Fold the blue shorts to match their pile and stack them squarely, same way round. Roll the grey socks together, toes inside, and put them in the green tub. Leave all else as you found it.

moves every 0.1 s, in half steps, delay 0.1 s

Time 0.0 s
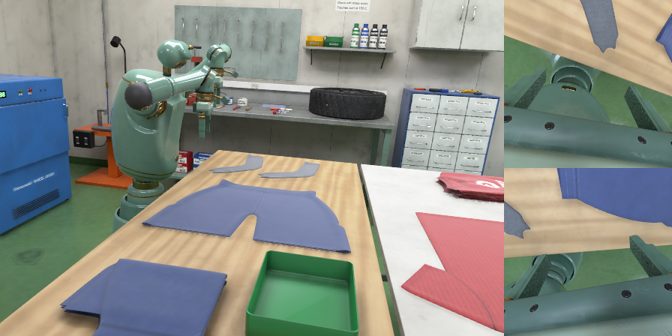C516 R457581626500600501494501400110e408540574 L461561696499600500493500400110e462504769

hold
R501498498500502500500
R502494492
R505488483499506498500
R509482475497512495500e497514497 L498498501
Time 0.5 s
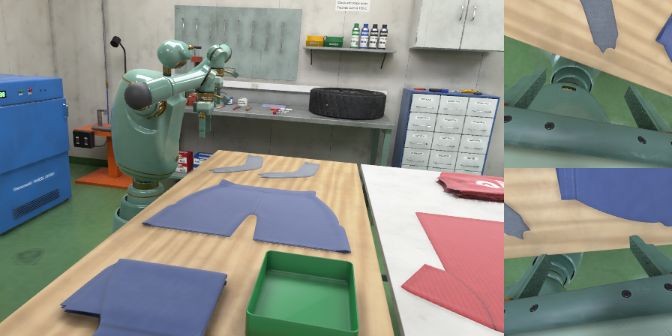C516 R457580625500600500493500400110e408540574 L461561696499600500493500400110e462504769

R514476464497516495500e497516497
R516470455497520495500
R521464446496524493500
R522460440494526492500
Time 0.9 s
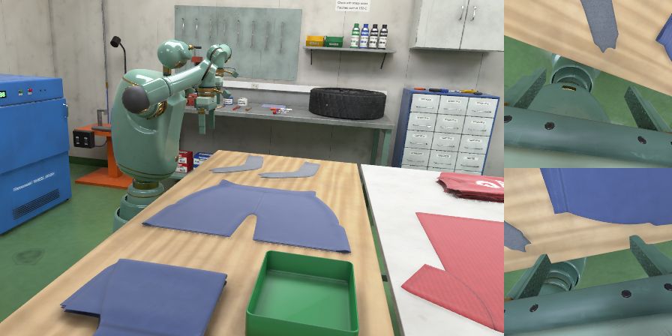C516 R461574616504600498479499402110e406543573 L461561696499600500493500400110e462504769

R524456434494528492500
R527452429492530490500
R529450423492532490500
R529448423492532490500
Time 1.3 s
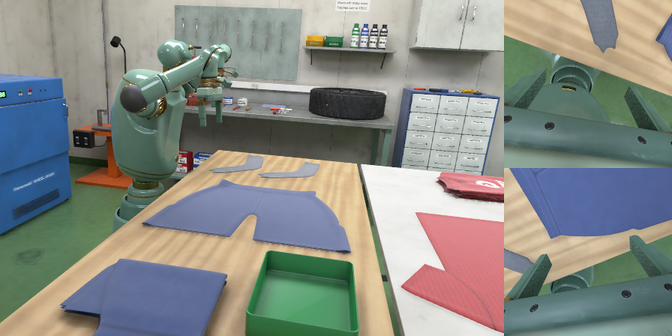C516 R467565601509599493458498409110e405542573 L461561696499600500493500400110e462504769

R527448422492534490500
R527448422492534490500e504472507
R526450426492530490500
R524454432492528490500
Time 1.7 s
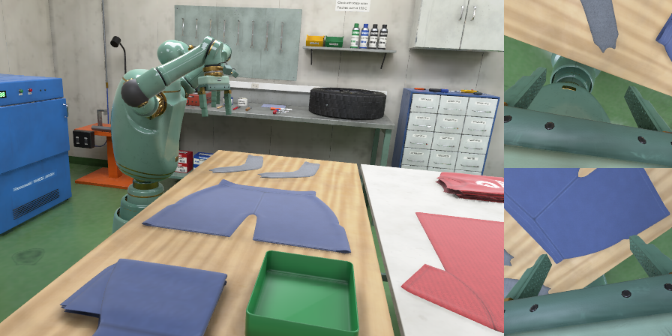C516 R472555586513598487439498421110e406538574 L461561696499600500493500400110e462504769

R523458438492528492500
R519462443494526492500
R515468452493520494500
R513472460495516495500
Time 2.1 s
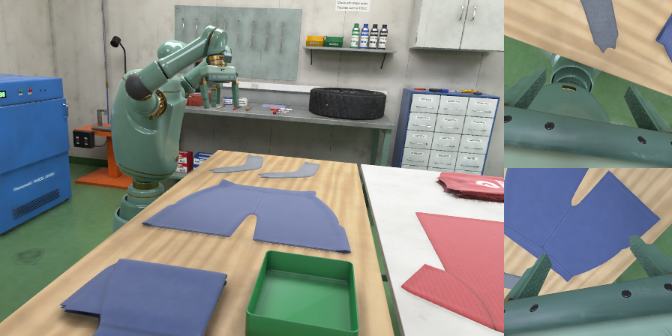C516 R478545571516597480423499436110e409533576 L461561696499600500493500400110e461504769

R510478472495512495500
R507486483497508497500
R502492492
R501496498
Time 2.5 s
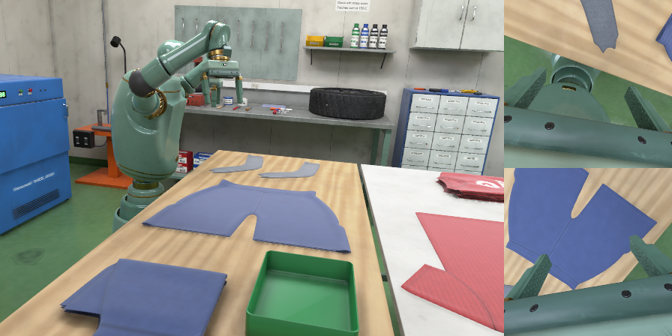C516 R480541566516596476418500442110e411530577 L461561696499600500493500400110e461504769

hold
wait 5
R498498501
B499495500
B498488500
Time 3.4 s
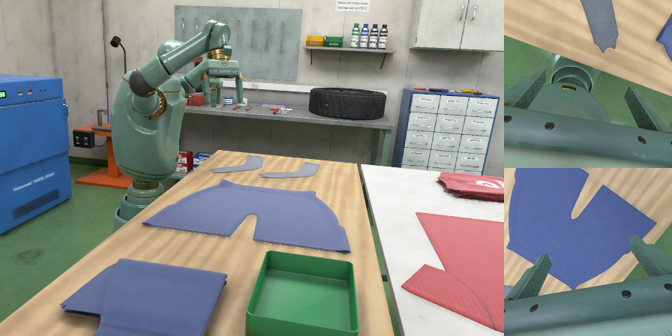C516 R480541566517596476418500443110e411530578 L461561696499600500493500400110e462504769

B498480500
B497473500
B495466500
B495461499
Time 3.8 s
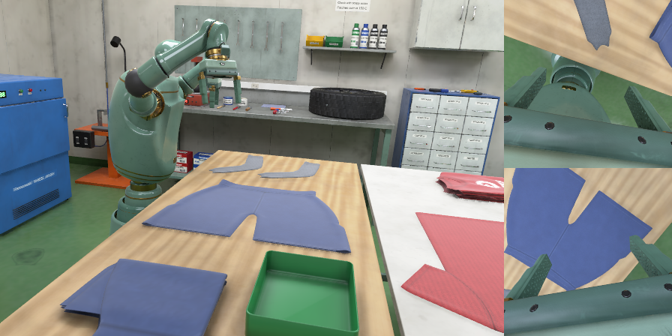C516 R479541558517596476418500443110e410530569 L459561688499600500493500400110e460504761

B495458499
B494454500
B494453500
B494454500
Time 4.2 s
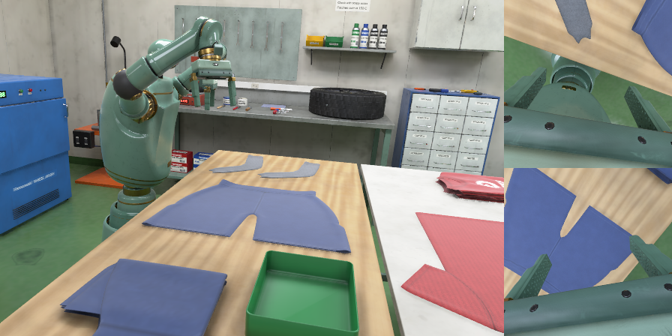C516 R475541539517596476418500443110e406530551 L456561670499600500493500400110e457504743

B494457500
B495460500
B495465499
B496471499
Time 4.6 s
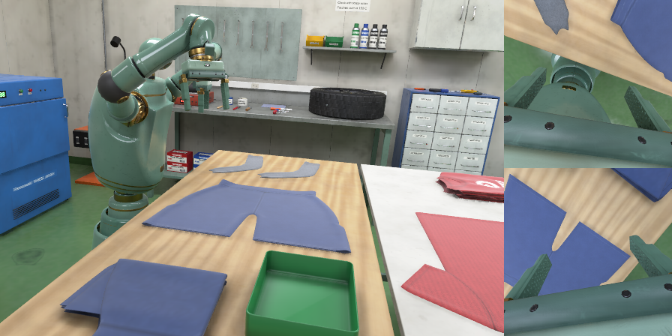C516 R471541520517596476418500443110e402530532 L452561651499600501493500400110e453504724

B497478500
B498485500
hold
hold
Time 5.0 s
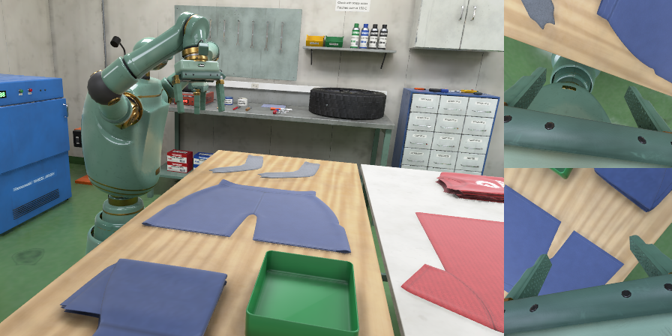C516 R469541510517596476418500443110e400530522 L450561641499600501493501400110e451504713

hold
hold
hold
hold
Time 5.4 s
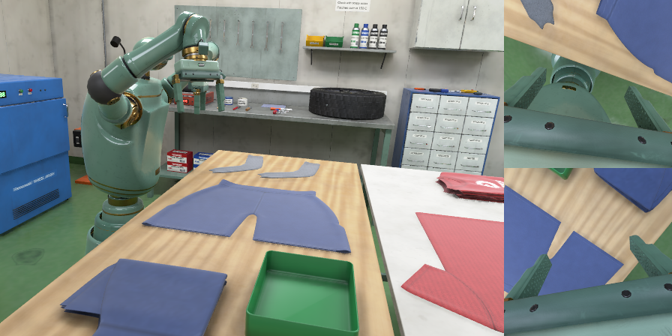C516 R469541510517596476418500443110e400530522 L450561641499600500493500400110e451504713

hold
hold
B501495501
B504485503
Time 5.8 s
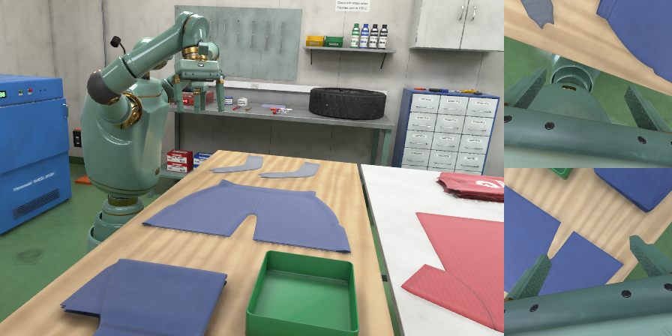C516 R469541510517596476418500443110e400530522 L450561640499600500493500400110e451504713

B507474506
B510463508
B513455510
B514449512
